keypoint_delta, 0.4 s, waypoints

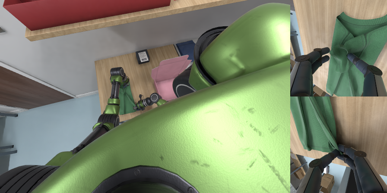R -69 843 165, -38 92 -10, 89 40 23, 0, tips 0 -5 146, 12 5 148, -12 2 146. L -224 826 365, -41 91 -10, 88 42 23, 45, tips 0 32 146, 12 -30 146, -12 -31 146. Base. Camera 1670, 0 95 31, 100 0 0

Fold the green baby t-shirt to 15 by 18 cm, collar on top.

R477483495533515508535509509t500527483i500476486m500482490 L491500498503503501495499499i500500500m500500500
